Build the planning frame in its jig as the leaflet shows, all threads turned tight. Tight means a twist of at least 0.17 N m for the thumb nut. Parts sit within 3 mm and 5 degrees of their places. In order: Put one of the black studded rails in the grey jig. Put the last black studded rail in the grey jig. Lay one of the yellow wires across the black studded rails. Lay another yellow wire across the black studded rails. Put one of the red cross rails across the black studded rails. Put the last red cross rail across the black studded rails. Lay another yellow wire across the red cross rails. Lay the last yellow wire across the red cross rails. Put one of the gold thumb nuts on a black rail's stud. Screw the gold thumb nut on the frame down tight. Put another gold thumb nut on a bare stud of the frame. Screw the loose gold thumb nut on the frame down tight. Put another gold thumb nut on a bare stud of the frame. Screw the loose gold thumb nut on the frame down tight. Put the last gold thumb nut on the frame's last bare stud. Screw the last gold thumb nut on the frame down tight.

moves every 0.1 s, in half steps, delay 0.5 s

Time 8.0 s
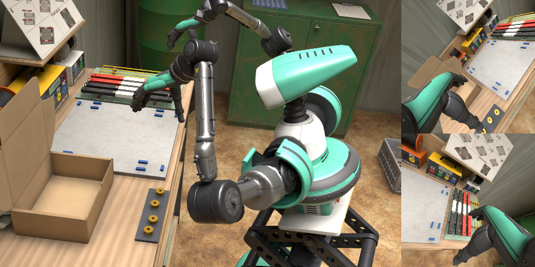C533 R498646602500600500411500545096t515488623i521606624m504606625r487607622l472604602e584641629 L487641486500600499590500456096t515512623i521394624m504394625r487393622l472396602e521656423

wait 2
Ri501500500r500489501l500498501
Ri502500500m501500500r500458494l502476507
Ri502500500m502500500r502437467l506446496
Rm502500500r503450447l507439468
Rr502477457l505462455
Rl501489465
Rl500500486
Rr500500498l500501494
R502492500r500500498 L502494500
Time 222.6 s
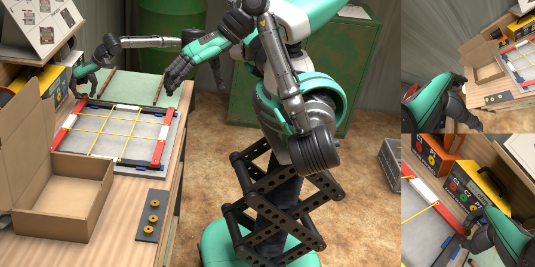C533 R409694598500600501403500476029t515525624i524569626m506569625r490540563l479539558e506654647 L507609463500600499598500519096t515512623i521394624m504394625r487393622l472396602e571627436

R502498500
hold
R500500502
hold
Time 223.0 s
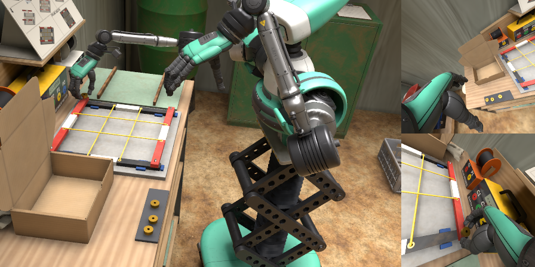C533 R409694599499600500438500422029t515525624i524569626m506569625r490540565l478539560e503654639 L507609463500600499598500519096t515512623i521394624m504394625r487393622l472396602e571627436

hold
R500500500500502502500t500503500i499495500m500496500
R498500500500506502500t500504500i499494500m500495500
R498500502500512500500i500494500m500495500
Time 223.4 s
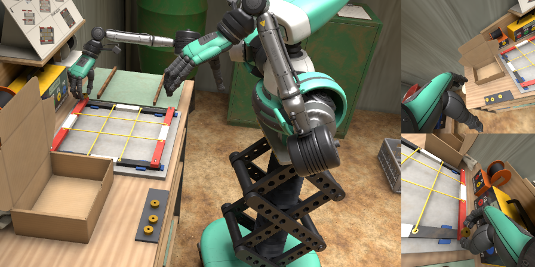C533 R409694599499600500452499413029t515525624i524569626m506569625r490540566l478539560e500651634 L507609463500600499598500519096t515512623i521394624m504394625r487393622l472396602e571627436

R500498502500520500500t500503500m500496500
R500498502500548500500t501505499i500496499m500498499l501500499
R502500500500578500500t502514496i498492497m500494497r500500497l501500497e527506566
R502500500498592500500t502515495i498491497
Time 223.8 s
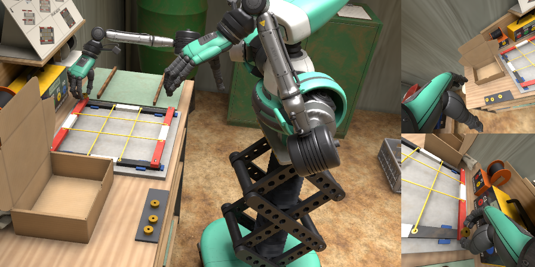C533 R409694599499600500451499413028t515525624i524568626m506568625r490540566l478539560e501652634 L507609463500600499598500519096t515512623i521394624m504394625r487393622l472396602e571627436

R502498498498594500500t503517495i498490497m499494498r500500497l501500497
R502498496498596500500t504518494i498489496m499494497r500500497l501500497
R500498496500598500500t505520493i498487496m499492497
R500498496500600500500t505521492i498487495r500500497l500500498
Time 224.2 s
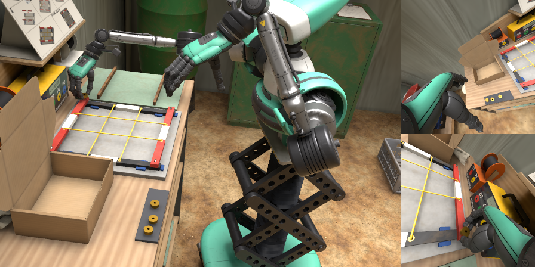C533 R408694599499600500434500424019t515529624i524563626m506563625r490540566l478539560e503654640 L507609463500600499598500519096t515512623i521394624m504394625r487393622l472396602e571627436

R500498496500600500500t506524492i498485495m500491497r500501497l500500498
R498498498500600500500t506522492i498486495m500492497l500500498e470488418
R498498498500598500500t506520493i498487496m500493497r500501498l500501498
R500498496500584500500t505518495i498490497m500495498r500501498
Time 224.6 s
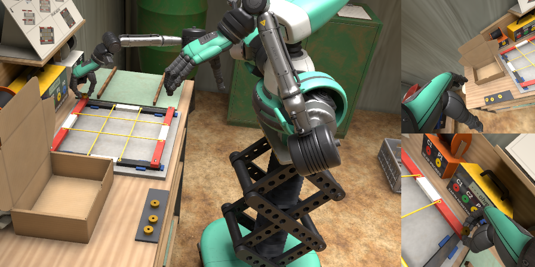C533 R409694599499600500401499484015t513531623i524563625m506561624r490540562l479539556e506653647 L507609463500600499598500519096t515512623i521394624m504394625r487393622l472396602e571627436

R502498496500566500500t506515496i498491498m500496499
R500498496500554498500t506513497i499492498m500497499r499501499l500501499
R500498498500548498500t506511497i499493498m500498499r499501499
R502498496500532498500t506508498i499495498m500499499l500501499
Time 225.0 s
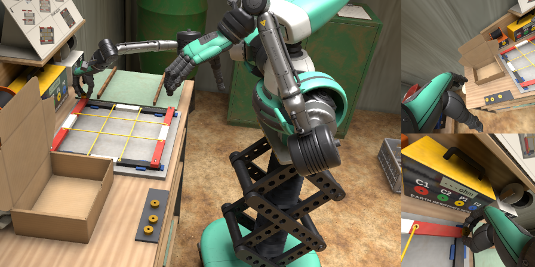C533 R409694599499600499416499554015t513531624i524562625m506560624r490540558l479539553e501652635 L507609463500600499598500519096t515512623i521394624m504394625r487393622l472396602e571627436

Rt506506499m501500500r500502499
Ri499495498r500501500
Rt505508498i499493498m500498499l500500501
R500500500500500500500t505511497m499497499
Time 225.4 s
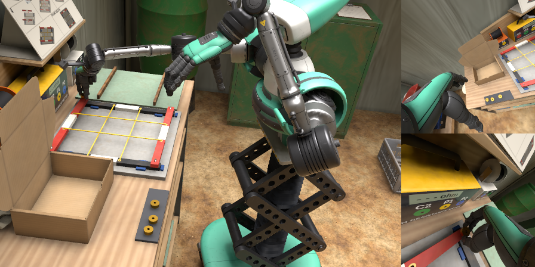C533 R409694599499600500455500589016t513530624i524562626m506560624r490541557l479540552e498649616 L507609463500600499598500519096t515512623i521394624m504394625r487393622l472396602e571627436

Rt505512497i499492498m499496499
Rl500500499
hold
Rt504511497i499493498
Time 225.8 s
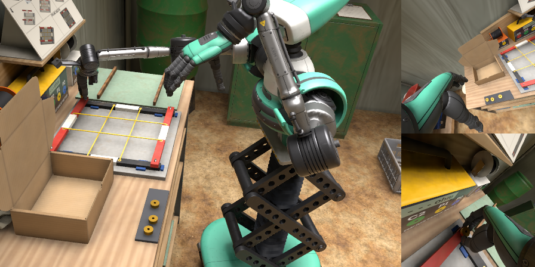C533 R409694599499600500468499595017t514529624i524562626m506561625r490543556l478541551e498647606 L507609463500600499598500519096t515512623i521394624m504394625r487393622l472396602e571627436

Rt502505499i499497499m500499499l501500500
R500500498498498498500t500499500i500501500m500501500l500500501
R502500496498494498500
R502500498498492498500t501499500i500502500m500502500
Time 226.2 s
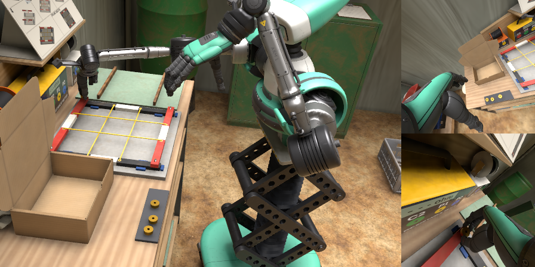C533 R409694599498600501467499595016t514529624i524562626m506560624r490543556l478541551e498647606 L507609463500600499598500519096t515512623i521394624m504394625r487393622l472396602e571627436

R502500498498482498500t501498500i500502500m500502500
R502500498500470498500t500496500i500504500m500504500
R502500500500448500500t500496500i500506499m500507500r500499502l501499503
R502500502500424500500t501498500i500504499m501507500r500498507l501500503
R504500502500408498500i500502500r500498506l501498505
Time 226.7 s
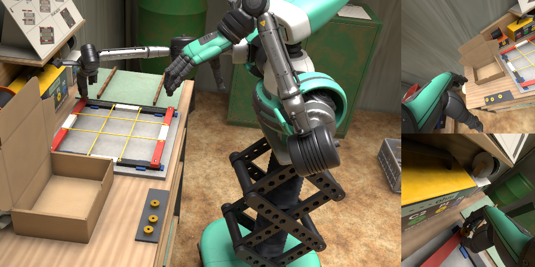C533 R409694599499600500465499594019t514528624i524563626m506562625r490543556l477541551e498647608 L507609463500600499598500519096t515512623i521394624m504394625r487393622l472396602e571627436

R502500500500396498500m501501500r500499503l500500503e530508604
R502500500498390498500r500500502
R502498502498390498500m500499501r500500502l500500502
R500496502498392500500e521498545
